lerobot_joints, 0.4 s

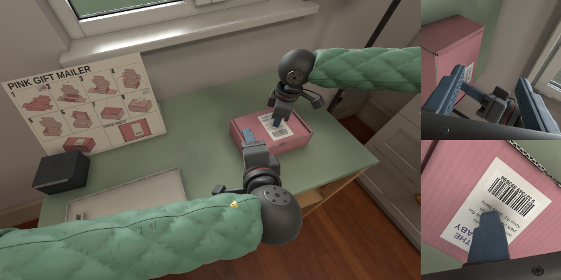R joints 107 34 -108 92 102 -81 0, 850 -129 92, 3 0 -100, -82 57 -2, 0. L joints 107 39 -104 131 28 -75 13, 731 27 186, 90 -19 -39, 40 4 91, 60. Torso joints 453. Base. Camera 482 161 579, 59 -9 -80, -23 -97 -6
{"right_j1.pos": 107.3, "right_j2.pos": 33.9, "right_j3.pos": -107.8, "right_j4.pos": 92.2, "right_j5.pos": 102.4, "right_j6.pos": -80.5, "right_j7.pos": 0.1, "right_grip.pos": 0, "left_j1.pos": 107.2, "left_j2.pos": 39.2, "left_j3.pos": -104.4, "left_j4.pos": 131.4, "left_j5.pos": 28.4, "left_j6.pos": -74.9, "left_j7.pos": 12.9, "left_grip.pos": 55, "t1.pos": 453.1, "forward.pos": 0.0, "left.pos": 0.0, "turn_left.pos": 0.0}

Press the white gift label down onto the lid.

{"right_j1.pos": 107.9, "right_j2.pos": 36.1, "right_j3.pos": -108.1, "right_j4.pos": 97.5, "right_j5.pos": 101.8, "right_j6.pos": -80.0, "right_j7.pos": 3.1, "right_grip.pos": 0, "left_j1.pos": 107.5, "left_j2.pos": 40.2, "left_j3.pos": -104.2, "left_j4.pos": 131.8, "left_j5.pos": 28.8, "left_j6.pos": -74.6, "left_j7.pos": 12.2, "left_grip.pos": 55, "t1.pos": 453.6, "forward.pos": 0.1, "left.pos": 0.1, "turn_left.pos": 0.1}
